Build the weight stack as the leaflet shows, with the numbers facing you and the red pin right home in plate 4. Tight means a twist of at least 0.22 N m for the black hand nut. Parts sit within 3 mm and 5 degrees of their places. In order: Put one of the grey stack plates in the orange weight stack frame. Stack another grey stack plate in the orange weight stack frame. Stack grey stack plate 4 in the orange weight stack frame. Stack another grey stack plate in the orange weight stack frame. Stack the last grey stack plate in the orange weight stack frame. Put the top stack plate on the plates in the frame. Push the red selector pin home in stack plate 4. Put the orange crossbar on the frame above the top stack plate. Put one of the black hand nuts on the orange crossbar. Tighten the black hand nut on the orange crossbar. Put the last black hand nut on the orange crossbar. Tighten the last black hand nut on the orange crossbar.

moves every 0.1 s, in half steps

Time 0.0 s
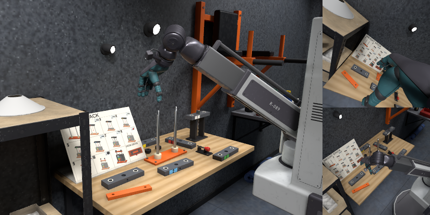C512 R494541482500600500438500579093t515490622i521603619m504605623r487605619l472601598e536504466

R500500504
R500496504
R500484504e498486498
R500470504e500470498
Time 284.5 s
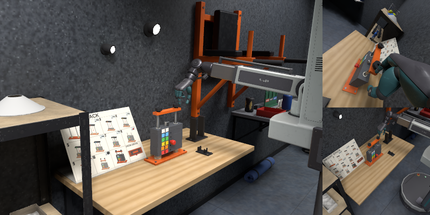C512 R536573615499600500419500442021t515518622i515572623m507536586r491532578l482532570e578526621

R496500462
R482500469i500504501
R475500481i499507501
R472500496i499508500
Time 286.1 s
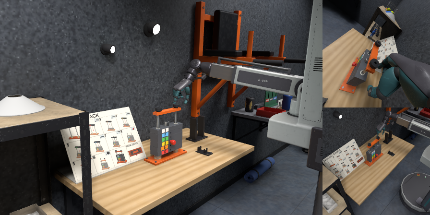C512 R533573619499600501417499445032t515517622i511594620m507536586r491532578l482532570e578526622

R508494496500500500500t500493501i505483503 B500500500
Rt500487500i505483503
R508498498500494500500t500488500i505487502
R502502496500494500500i505494501
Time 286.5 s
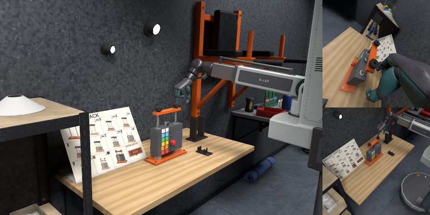C512 R534573619498600501414499449037t515507622i513583623m507536586r491532578l482532570e578526622

Ri505496501
R504500496i505499501
R504500498i506501501
R504500500i506503500
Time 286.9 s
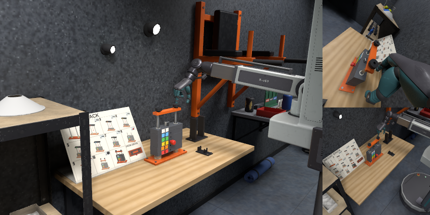C512 R533573619498600501414499449039t515504622i514582623m507536586r491532578l482532570e577526622

R502500500i506504500
R502498500i506505500
R502498500i505507500
R500498500i504508499
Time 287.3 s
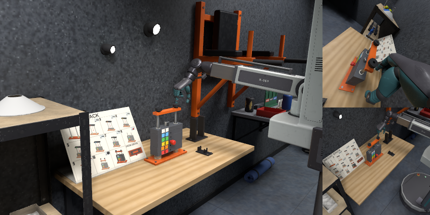C512 R533572620498600501414499448040t515504622i517584623m507536587r491532578l482532570e577526623

R500498500i504509499
R500500502i503510499
R500500502i503511498
Ri502511498
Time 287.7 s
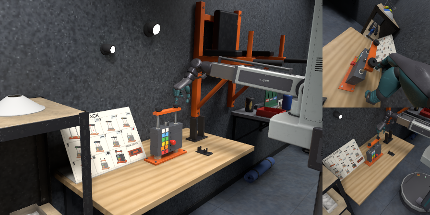C512 R533572621498600501415499448042t515504622i519586623m507536587r491532578l482532570e576526624

R500496498t500503500i498500500
R500488498t500506500i497496500
R498480496t500510500
R496474494498498500500t500511500i498496500
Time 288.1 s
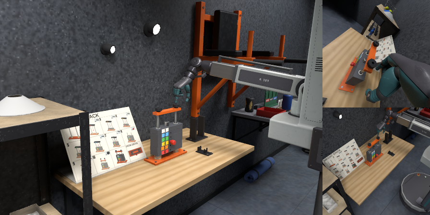C512 R533570620499600501415499447035t515510622i516584623m507536587r491532578l482532570e576524624

R491474488498496500500i499495500
R485486479498494498500t500499500i500497500
R480496471498494498500t500498500i500492500m500500499r500499498l500500499
R478500469500494498500t500495500i500498500m500501500r500499500l500500501
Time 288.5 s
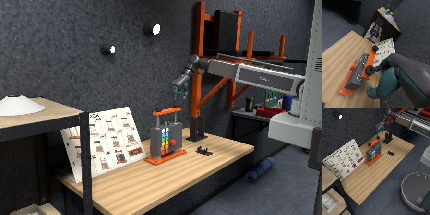C512 R530567615499600500417500444028t515514622i515579623m507536586r491532578l482532570e572521621

R478502469500494500500t500501500i500498500
R480508473498494500500t500504500
R487516481t500506499i500494500m500499500r500500499l501500500
R494522492498498500500t500499500i499500500m499500500r500500499l500501501
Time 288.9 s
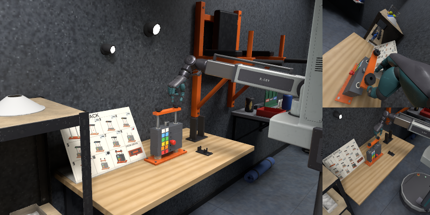C512 R526569609500600500419500441024t515517622i515576623m507536586r491531579l482532570e568522617

R500520500t500501500i500501500
R500514502i500503500
R500510502t500502500
hold
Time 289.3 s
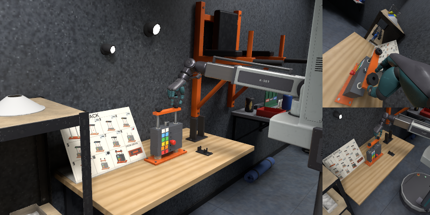C512 R525572608500600499420500441024t515517622i515576623m506537587r491531578l482533571e567525617

hold
hold
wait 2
R502502504500510500500t500502500i500497500
R502506504500522500500t500505500i500495500
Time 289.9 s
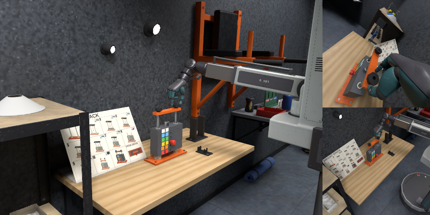C512 R525573608500600499417500445022t515519622i515575623m506537587r491531578l482533571e568526616

R502506502500528500500i500495500
R502506502500524500500t500504500i500494500
R502504502500514500500t500499500i500494500
R500500502500506500500t500506499i500492499l501500500
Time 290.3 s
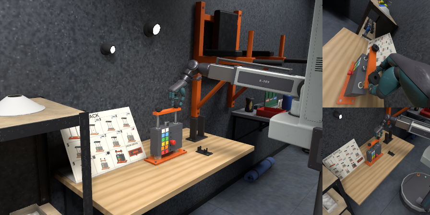C512 R526574608500600499410500457018t515521622i515571623m506537587r491531578l482533571e571527613

R500500504t502519495i502480496m501498496r500499496l501499497
Rt503531489i504469491
Rt503533487i505467489m501498496r500499496l502499496
Rt503533486i506465488m500498496r500499496l502500496
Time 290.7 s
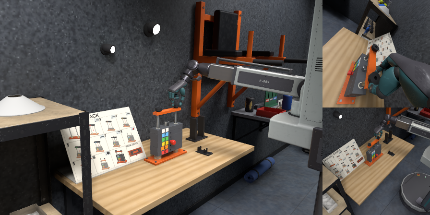C512 R526574608500600499409500458013t515524622i515569623m507535583r492530575l483531567e571527612

Rt503533487m500498496r500499496l502500496
Rt502529489i504469490m500499496r500499496l501499496
R500500504500502500500t503532487i505465488m500499496r500499496l501499496
R500500504500516500500m500499496r500499496l500499496
